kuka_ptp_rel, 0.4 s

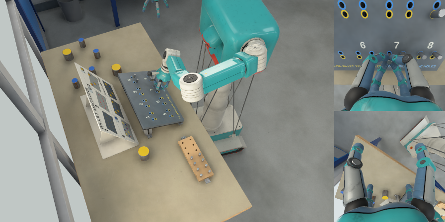R joints 58 101 -57 130 100 -81 -45, 322 -399 215, 0 0 -100, 0 100 0, 126, tips 0 -73 123, 72 0 123, 0 72 123, -72 0 123. L joints 85 35 -92 112 -118 77 65, 427 91 99, 34 6 -94, 78 -58 24, 6, tips 0 10 122, 10 0 122, 0 -10 123, -10 0 122. Torso joints 511. Base. Camera 625 998 1303, -14 -52 -84, -97 26 0

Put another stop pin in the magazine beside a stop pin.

L: PTP_REL {A1 -0.81, A2 -0.24, A3 -0.51, A4 -0.74, A5 -0.93, A6 -0.60, A7 -0.22}
L: GRIP(0.0)
